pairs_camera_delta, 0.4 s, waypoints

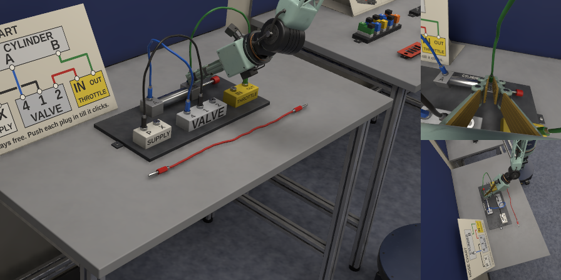R -40 -182 2001, -65 23 72, 63 -36 69, 11. Camera 977, 8 -85 -52

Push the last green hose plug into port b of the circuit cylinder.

position x=+0 y=-1 z=-1 rotation rx=-0.2 ry=+0.0 rz=-0.4 grip=+16
